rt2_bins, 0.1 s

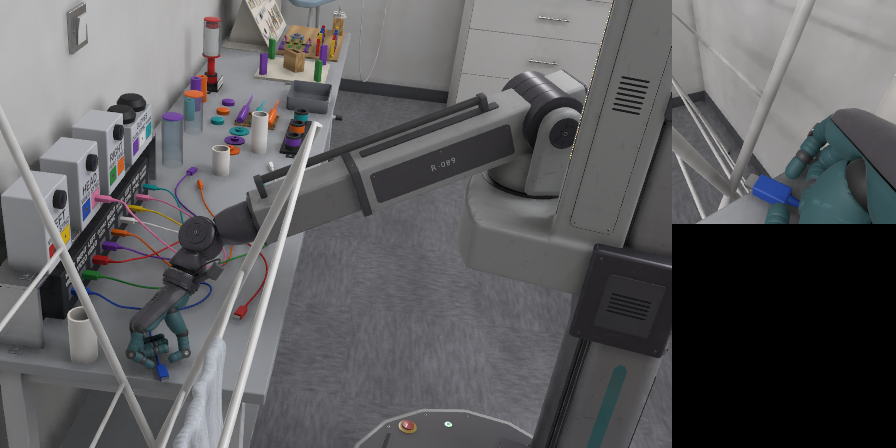R 555 450 9, -37 33 -87, 67 74 0, 9, tips 17 28 104, 17 68 105, 6 36 87, -9 31 78, -18 32 70. Base. Camera 51 1366 874, 22 -85 -48, -95 -30 10

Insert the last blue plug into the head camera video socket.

0 127 129 125 128 128 128 230 128 128 128 128 128 128 128 128 128 128 128 128 128 128 128 128 128 128
